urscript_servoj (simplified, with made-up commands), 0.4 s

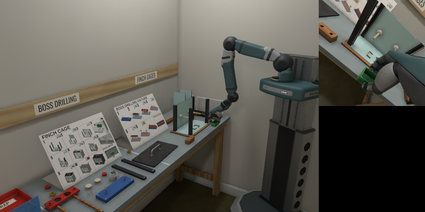R joints 57 66 126 -49 5, 294 -327 86, 5 3 -100, 48 -88 0, 30, tips 16 23 124, 21 67 125, 4 68 125. Torso joints 859. Base. Camera 1430 1070 798, -42 -85 -31, -89 45 -2
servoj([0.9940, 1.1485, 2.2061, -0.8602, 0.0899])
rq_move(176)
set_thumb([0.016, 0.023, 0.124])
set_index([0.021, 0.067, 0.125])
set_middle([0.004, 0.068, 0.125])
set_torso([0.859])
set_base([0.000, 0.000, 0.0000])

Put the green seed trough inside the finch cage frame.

servoj([1.0062, 1.1967, 1.9524, -0.6550, 0.0872])
rq_move(216)
set_thumb([0.016, 0.033, 0.122])
set_index([0.020, 0.061, 0.124])
set_middle([0.004, 0.064, 0.124])
set_base([0.000, 0.000, 0.0002])
